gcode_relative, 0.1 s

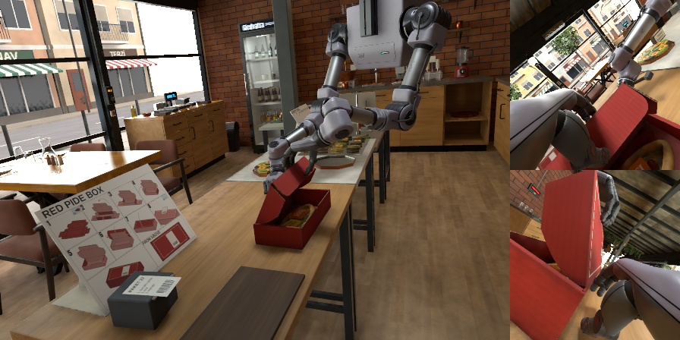R 581 -16 835, 30 47 -83, 62 57 54, 45, tips 15 17 124, 23 77 125, 5 77 125, -11 40 66, -27 37 59. L 563 100 984, 18 -26 -95, -31 90 -31, 48, tips 15 -16 124, 23 -79 125, 5 -77 125, -14 -78 122, -35 -78 110. Base. Camera 1270 1094 1339, -46 -85 -27, -86 50 -11

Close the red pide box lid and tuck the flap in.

T1 G91 G1 X0.0 Y0.0 Z0.0 A0.0 B0.0 C0.0 S45.2
T2 G91 G1 X-4.1 Y5.9 Z-9.3 A-1.9 B-1.3 C-0.2 S46.4
